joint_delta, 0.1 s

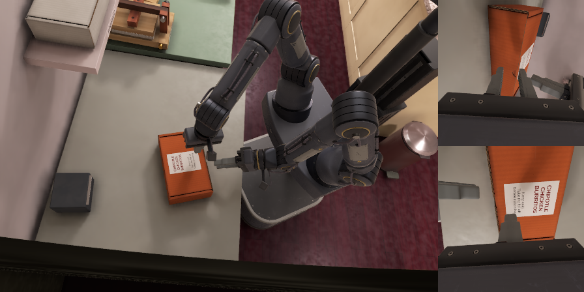R joints -25 39 -2 84 -23 62 -47, 516 -56 111, 9 -2 -100, 98 -15 9, 0. L joints -46 46 -22 137 8 -58 92, 458 4 70, 85 -36 -39, 39 -6 92, 27. Torso joints 393. Base. Camera 743 281 1027, -29 -32 -90, -90 40 15

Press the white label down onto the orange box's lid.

R535432496548499505456540 L561414449529374533511533 B500500500
